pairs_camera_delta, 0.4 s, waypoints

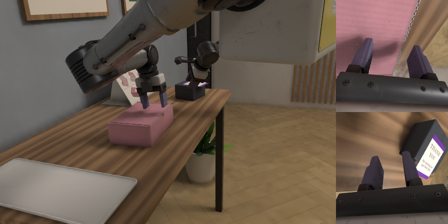R 105 -132 1263, -33 62 71, -12 -78 62, 36. L -48 -30 1022, 18 94 28, 93 -7 -37, 62. Base. Camera 1207, -5 -94 -34

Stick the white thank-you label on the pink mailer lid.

R: position x=+79 y=-29 z=+30 rotation rx=+25.2 ry=-18.2 rz=+1.9 | L: position x=+0 y=+0 z=+0 | base forward=+0 left=+0 turn_left=+0.0
